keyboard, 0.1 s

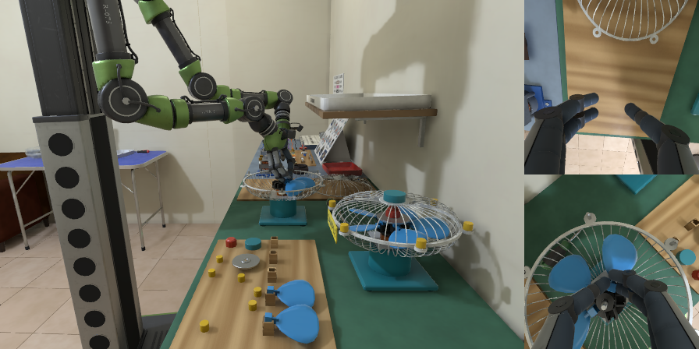R 70 255 944, 29 92 -25, -65 0 -76, 2, tips 0 -11 145, 12 4 145, -12 12 147. L 80 264 1302, 0 100 0, -7 -1 -100, 36, tips 0 27 146, 12 -26 146, -12 -26 147. Base. Camera 407, -1 25 97, 100 3 0

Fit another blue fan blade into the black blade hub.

R> f1 w1 k2 j1 x2 L> x1
